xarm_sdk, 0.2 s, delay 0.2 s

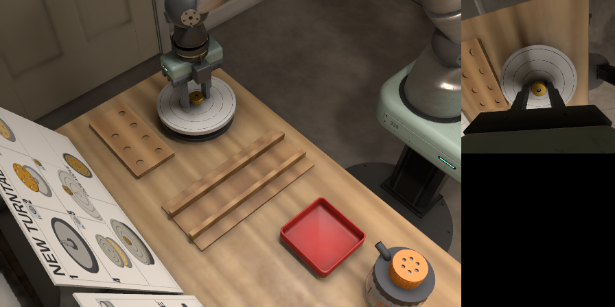R 487 -296 876, 0 1 -100, -99 13 0, 38. Base. Camera 894 293 1622, -39 -46 -80, -76 65 0
arm.set_servo_cartesian([486.6, -296.2, 876.2, 179.9, 0.3, -97.7])
arm.set_gripper_position(294)
base.move(0.0, 0.0, 0.0)

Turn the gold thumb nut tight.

arm.set_servo_cartesian([486.6, -296.6, 876.3, 180.1, 0.2, -47.0])
